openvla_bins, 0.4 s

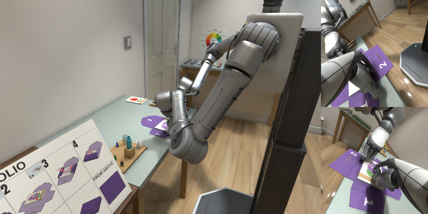R 74 71 1256, -12 95 28, -62 15 -77, 0, tips 27 86 102, 31 119 131, 5 43 70, -11 41 63. L 67 138 1123, -7 95 30, -49 23 -84, 19, tips 16 -26 122, 17 -75 123, 7 -47 80, -11 -43 72. Base. Camera 1398, 1 -91 -41

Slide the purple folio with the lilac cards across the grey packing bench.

130 135 130 128 128 128 0 128 128 128 128 128 128 128 128 128 128 128 128 128 128 128 128 128 128 49 128 128 128 128 128 129 128 128 128 128 128 128 128 128 128
